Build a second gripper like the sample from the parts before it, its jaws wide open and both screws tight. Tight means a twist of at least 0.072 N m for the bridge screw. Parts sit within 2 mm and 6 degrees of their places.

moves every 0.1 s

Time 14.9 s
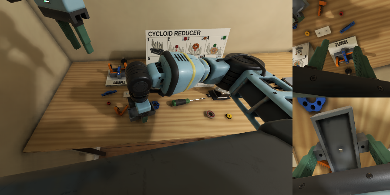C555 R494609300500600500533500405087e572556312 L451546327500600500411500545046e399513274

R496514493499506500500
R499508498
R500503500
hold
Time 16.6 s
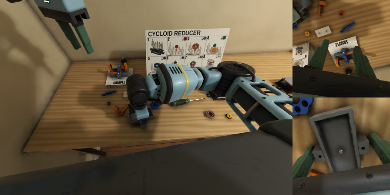C555 R494619299500600500530500404109e571562310 L451546327500600500411500545046e399513274

hold
hold
hold
R500495500
R501489500e501490502
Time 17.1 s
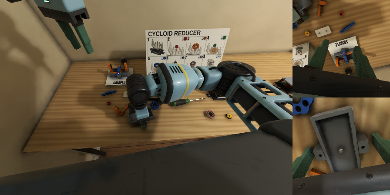C555 R494617299500600500529500404109e571562310 L451546327500600500411500545046e399513274

R506481500500502500500
R514477500500505500500
R528480500500510500500
R540485500500515500500
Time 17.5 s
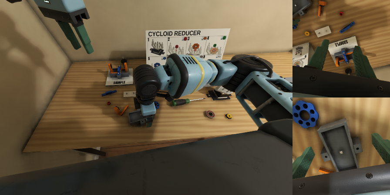C555 R503609300500600500519500402109e577557311 L451546327500600500411500545046e400513274

R548488501500518500500
R552490501500519500460
R553492501500519500460
R553493500500519500460e554491476
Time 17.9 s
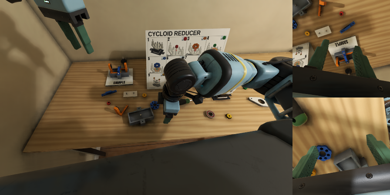C555 R525605300499600501490501401084e600555304 L451546327500600500411500545046e399513274

R553495500499519500460
R553498501499519500469
R554500501500519499500
R554500501500520499500
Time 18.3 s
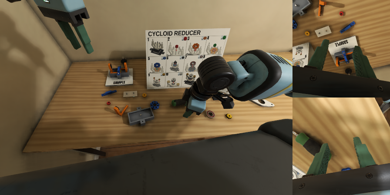C555 R546604300499600501465500406046e623552289 L451546327500600500411500545046e399513274

R553500501500520500500
R553501501500519500500
R554502501500519500500
R553503501499519500500
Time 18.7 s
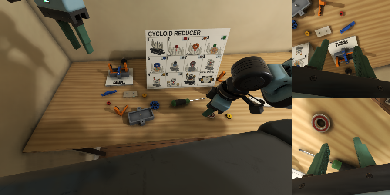C555 R572604301499600500436500423046e640548267 L451546327500600500411500545046e399513274

R553506501499519499500
R553509501500520499500
R553510501500520500500
R552511501500519500500
